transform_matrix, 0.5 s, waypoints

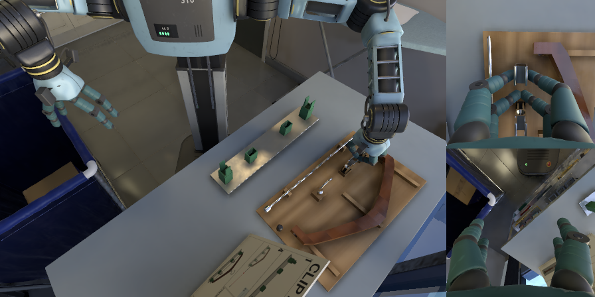R 435 -182 274, 0 0 -100, 0 100 0, 112, tips 19 -66 131, 19 66 131, -19 66 131, -19 -66 131. L 357 568 58, -21 23 -95, 74 68 0, 13, tips 19 14 130, 19 -15 131, -19 -6 128, -19 6 128. Base. Camera 783 193 682, -56 -8 -83, -8 100 -4
right matrix: -1.000 0.000 -0.002 0.435 0.000 1.000 -0.001 -0.182 0.002 -0.001 -1.000 0.274; gripper: 0.112; thumb: 0.019 -0.066 0.131; index: 0.019 0.066 0.131; middle: -0.019 0.066 0.131; ring: -0.019 -0.066 0.131
left matrix: -0.642 0.737 -0.209 0.357 0.701 0.675 0.228 0.568 0.309 0.000 -0.951 0.058; gripper: 0.013; thumb: 0.019 0.014 0.130; index: 0.019 -0.015 0.131; middle: -0.019 -0.006 0.128; ring: -0.019 0.006 0.128
base: 0.000 0.000 0.000

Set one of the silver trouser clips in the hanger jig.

right matrix: -1.000 0.000 -0.001 0.435 0.000 1.000 0.000 -0.182 0.001 0.000 -1.000 0.274
left matrix: -0.642 0.739 -0.206 0.357 0.702 0.674 0.229 0.568 0.308 0.002 -0.951 0.083; gripper: 0.000; thumb: 0.019 0.009 0.128; index: 0.019 -0.005 0.127; middle: -0.019 -0.007 0.127
base: 0.000 0.000 -0.001
